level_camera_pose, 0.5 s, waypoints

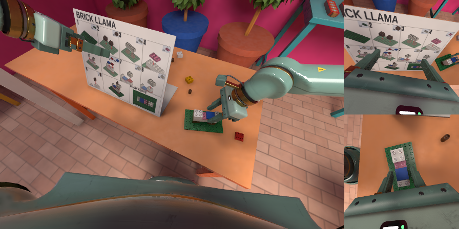R 149 385 209, -42 91 4, 10 0 99, 46. L -236 200 338, 41 71 57, 81 0 -58, 110. Base. Camera 452, 0 88 47, 100 0 0
R537596302458591504510500599046 L441550334541571557581500442110 B500500500

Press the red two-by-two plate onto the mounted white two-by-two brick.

R544588299459591506515500599058
